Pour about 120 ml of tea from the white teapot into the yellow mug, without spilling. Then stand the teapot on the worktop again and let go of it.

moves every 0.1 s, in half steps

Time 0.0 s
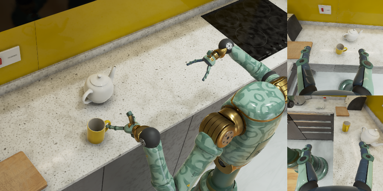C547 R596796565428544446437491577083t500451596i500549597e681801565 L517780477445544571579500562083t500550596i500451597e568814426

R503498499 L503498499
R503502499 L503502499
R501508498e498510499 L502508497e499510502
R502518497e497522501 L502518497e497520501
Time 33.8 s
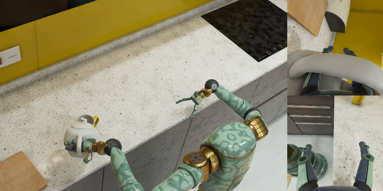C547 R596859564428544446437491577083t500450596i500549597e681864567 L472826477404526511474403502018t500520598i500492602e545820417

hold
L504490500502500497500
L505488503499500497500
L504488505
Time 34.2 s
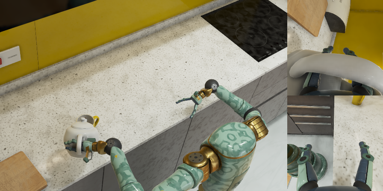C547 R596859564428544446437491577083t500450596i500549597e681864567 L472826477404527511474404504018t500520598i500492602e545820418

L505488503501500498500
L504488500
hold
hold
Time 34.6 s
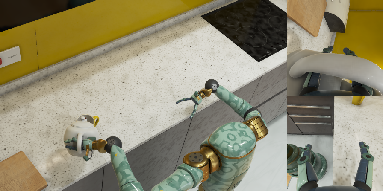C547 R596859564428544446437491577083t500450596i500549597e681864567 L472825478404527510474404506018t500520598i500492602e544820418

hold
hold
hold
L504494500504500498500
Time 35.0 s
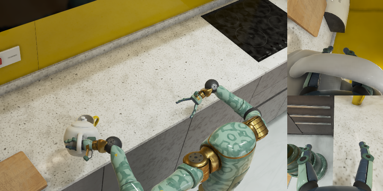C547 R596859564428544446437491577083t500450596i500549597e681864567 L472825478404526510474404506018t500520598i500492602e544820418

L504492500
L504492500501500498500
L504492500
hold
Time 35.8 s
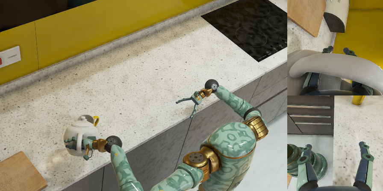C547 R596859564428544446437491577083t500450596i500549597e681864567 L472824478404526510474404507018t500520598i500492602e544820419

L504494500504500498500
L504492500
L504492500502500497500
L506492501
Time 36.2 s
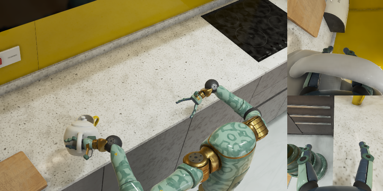C547 R596859564428544446437491577083t500450596i500549597e681864567 L472824478404527510474404508018t500520598i500492602e544820419

hold
hold
hold
L503494499
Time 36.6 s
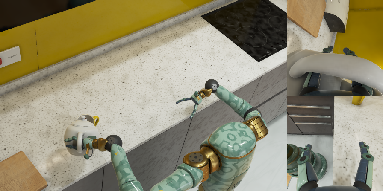C547 R596859564428544446437491577083t500450596i500549597e681864567 L472824478404527510474404509018t500520598i500492602e544821419

hold
L504494500503500499500
L504492500
L504492500
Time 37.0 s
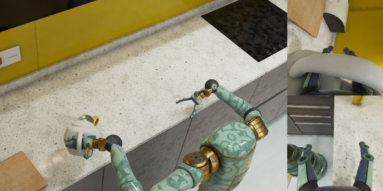C547 R596859564428544446437491577083t500450596i500549597e681864567 L472823479404527509474404509018t500520598i500492602e543821419

L504490500502500497500
hold
L504494500
hold
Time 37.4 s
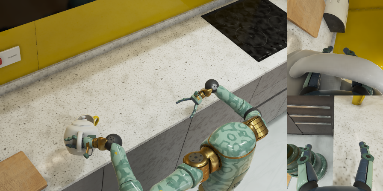C547 R596859564428544446437491577083t500450596i500549597e681864567 L472823479404527509474404510018t500520598i500492602e543821420

hold
hold
hold
hold
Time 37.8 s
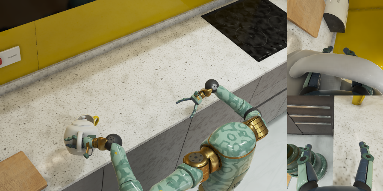C547 R596859564428544446437491577083t500450596i500549597e681864567 L472823479404527509474404510018t500520598i500492602e543821420

hold
hold
hold
hold
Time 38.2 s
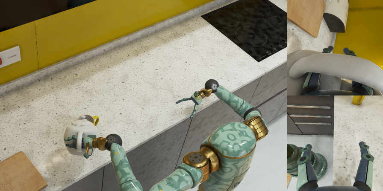C547 R596859564428544446437491577083t500450596i500549597e681864567 L472823479404527509474404510018t500520598i500492602e543821420

hold
hold
hold
hold
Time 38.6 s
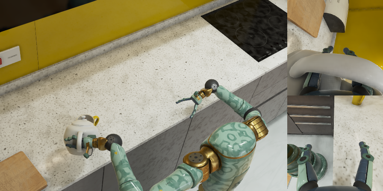C547 R596859564428544446437491577083t500450596i500549597e681864567 L472823479404527509474404510018t500520598i500492602e543821420

hold
L505496499505500499500
L505504496510500499500
L503514490517500498500
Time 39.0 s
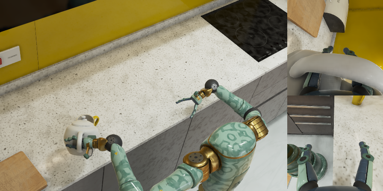C547 R596859564428544446437491577083t500450596i500549597e681864567 L472824478404527510474404508018t500521598i500492602e544820419

L504524486523500497500
L505528484527500497500
L505526487528500496500
L504524489525500496500
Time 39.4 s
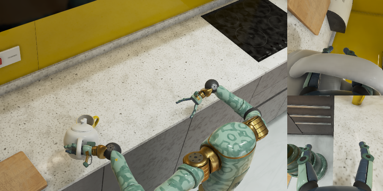C547 R596859564428544446437491577083t500450596i500549597e681864567 L472830476404525514473404492018t500521598i500492602e547819416

L502518492523500497500
L503512495517500498500
hold
L505498499506500497500
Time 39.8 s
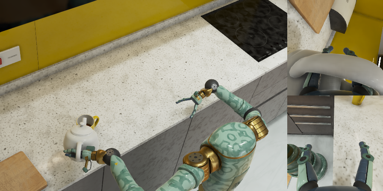C547 R596859564428544446437491577083t500450596i500549597e681864567 L472834475404524516474405483018t500521598i500492602e548819415

hold
L504494500504500498500
hold
hold
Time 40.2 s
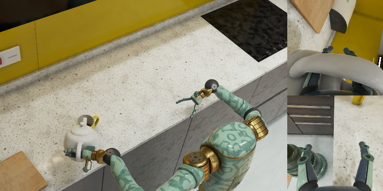C547 R596859564428544446437491577083t500450596i500549597e681864567 L472834475404524516473405483018t500521598i500492602e548819415

hold
L505496496508500498500
L505498491511500497500
L505502484514498499500
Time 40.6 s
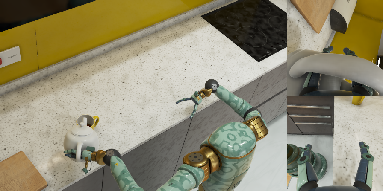C547 R596859564428544446437491577083t500450596i500549597e681864567 L472834474404524517473406481018t500521598i500492602e549819414

L504506477520498498500
L503510471527498497500
L503512467531498499500e519510483
L497516473531496499500
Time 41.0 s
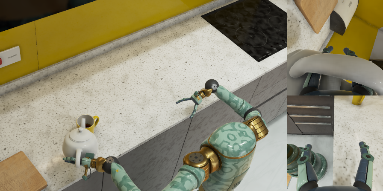C547 R596859564428544446437491577083t500450596i500549597e681864567 L472837468404521519474410466019t500521598i500491602e552819411

L486520485532494498500
L465524508526490499500
L447524531519486499500
L441522545514486499500
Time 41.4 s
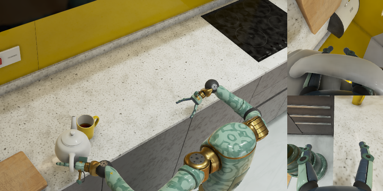C547 R596859564428544446437491577083t500450596i500549597e681864567 L464843469403517515478417450019t500521598i500491602e546823416

L445522547511486497500
L449522544511486497500
L453526540510488499500
L470536527508492498500
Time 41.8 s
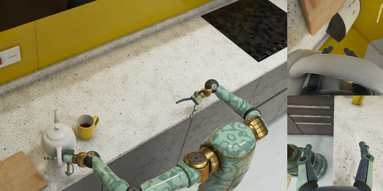C547 R596859565428544446437491577083t500450596i500549597e681864567 L451850479402516506483419444019t500521598i500491602e535828430

L487540514
L498532503505498499500
L503522499
L504516500
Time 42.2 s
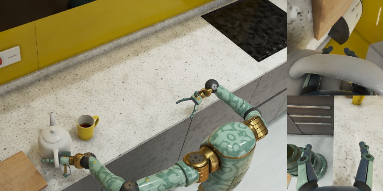C547 R596859564428544446437491577083t500450596i500549597e681864567 L449858481401517504484419443019t500521598i500491602e533831435

L504512500
L504510500
L504508500
L504506500
